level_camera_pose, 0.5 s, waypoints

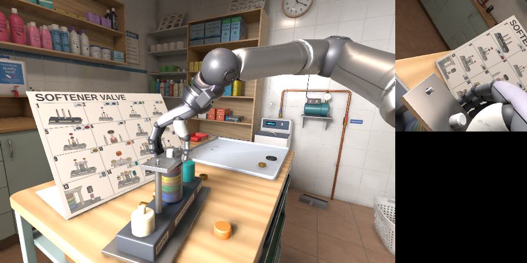R -55 130 390, 0 100 0, -95 0 31, 51, tips 13 7 104, 18 71 105, 3 71 106, -11 71 102. Base. Camera 271, 0 19 98, 100 -3 0
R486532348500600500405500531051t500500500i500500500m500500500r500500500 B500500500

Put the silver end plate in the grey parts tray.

R490517353500600500405500531036t499514499i500493500m500494499r500498500
